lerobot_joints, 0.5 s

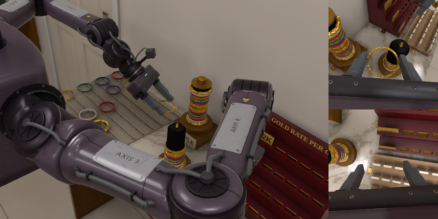R joints 126 76 -125 109 -71 11 112, 474 -345 168, 19 20 -96, 21 -97 -15, 78. L joints 95 39 -98 119 -35 -14 -78, 475 -75 209, 36 -67 -64, -88 -47 0, 63. Torso joints 759. Base. Camera -62 -659 797, 54 59 -61, 76 -65 5
{"right_j1.pos": 125.6, "right_j2.pos": 75.8, "right_j3.pos": -124.7, "right_j4.pos": 108.5, "right_j5.pos": -71.5, "right_j6.pos": 11.4, "right_j7.pos": 111.9, "right_grip.pos": 71, "left_j1.pos": 94.8, "left_j2.pos": 38.7, "left_j3.pos": -98.3, "left_j4.pos": 118.9, "left_j5.pos": -35.1, "left_j6.pos": -13.6, "left_j7.pos": -77.6, "left_grip.pos": 58, "t1.pos": 758.8, "forward.pos": 0.0, "left.pos": 0.0, "turn_left.pos": 0.0}

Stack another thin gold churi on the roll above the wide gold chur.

{"right_j1.pos": 125.8, "right_j2.pos": 75.7, "right_j3.pos": -124.5, "right_j4.pos": 108.7, "right_j5.pos": -71.8, "right_j6.pos": 11.5, "right_j7.pos": 112.2, "right_grip.pos": 71, "left_j1.pos": 94.7, "left_j2.pos": 25.2, "left_j3.pos": -97.7, "left_j4.pos": 113.3, "left_j5.pos": -36.4, "left_j6.pos": -18.3, "left_j7.pos": -71.7, "left_grip.pos": 55, "t1.pos": 756.7, "forward.pos": 0.1, "left.pos": 0.0, "turn_left.pos": 0.0}
